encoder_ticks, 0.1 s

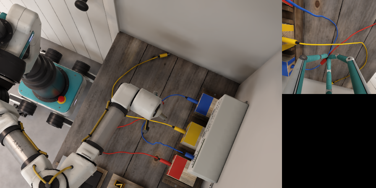R joints 116 29 -104 115 99 -69 -78, 562 21 71, 5 16 -99, -95 31 0, 2, tips 0 -12 198, 2 2 198, -7 4 198. Torso joints 237. Base. Camera 610 -214 1508, -8 18 -98, 92 40 0
3363,2373,863,3353,3178,1259,1158,2,0,-12,198,2,2,198,-7,4,198,237,0,0,2048

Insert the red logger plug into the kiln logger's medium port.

3369,2373,867,3352,3185,1254,1163,0,0,-4,196,-7,-4,194,0,0,195,237,0,0,2048
